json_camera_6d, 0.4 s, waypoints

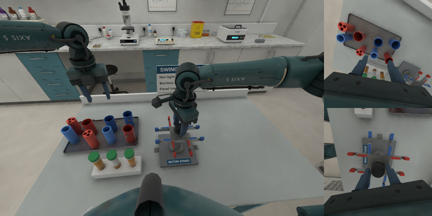R 66 73 463, 0 74 67, -38 -62 69, 43. L -244 -42 474, 0 74 67, 96 -19 21, 57. Base. Camera 521, 0 -74 -67
{"right": {"position": [0.066, 0.073, 0.463], "rotation": [-0.925, 0.253, -0.284, -0.380, -0.620, 0.686], "gripper": 0.043}, "left": {"position": [-0.244, -0.042, 0.474], "rotation": [-0.284, -0.642, 0.712, 0.959, -0.190, 0.211], "gripper": 0.057}, "base": [0.000, 0.000, 0.000]}

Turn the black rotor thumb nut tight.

{"right": {"position": [0.066, 0.073, 0.463], "rotation": [-0.277, 0.641, -0.716, -0.961, -0.186, 0.205], "gripper": 0.043}, "left": {"position": [-0.244, -0.042, 0.474], "rotation": [-0.284, -0.642, 0.712, 0.959, -0.190, 0.211], "gripper": 0.057}, "base": [0.000, 0.000, 0.000]}
